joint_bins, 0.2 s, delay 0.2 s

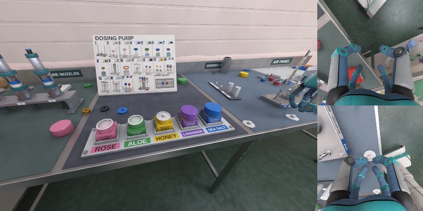R joints 23 117 -81 105 -65 33 55, 179 -651 51, 0 0 -100, -30 95 0, 18, tips 0 -16 122, 16 0 122, 0 16 122, -16 0 122. L joints 68 79 -74 133 -95 78 -111, 334 291 137, 1 0 -100, -100 1 -1, 59, tips 0 36 123, 36 0 123, 0 -36 123, -36 0 123. Torso joints 484. Base. Head -29 34. Camera 154 -42 274, 72 -39 -57, -48 -88 0

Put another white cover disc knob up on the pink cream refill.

126 123 127 125 125 126 129 19 128 130 127 126 128 127 128 126 127 130 128 127 128 128 128 128 128 128 128 121 128 128 128 128 128 128 128 128 128 128 128 128 128 128 128 128 128 128
